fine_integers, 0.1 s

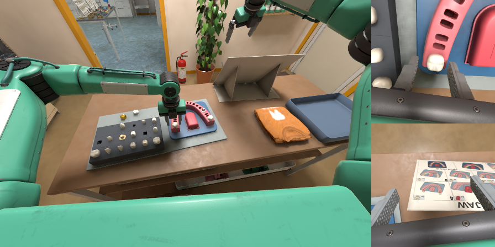R 821 -308 341, 42 -4 -91, 23 -96 15, 110. L 508 28 88, 0 0 -100, 6 -100 1, 45. Base. Camera 132 -6 549, 62 -4 -78, -6 -100 0
82109,-30821,34084,29482,3885,6448,11000,50773,2754,8778,31351,954,71,4501,0,0,0

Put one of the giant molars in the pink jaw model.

82069,-30802,34120,29471,3886,6448,11000,49533,3876,10504,31291,-2192,48,4501,3,-6,0
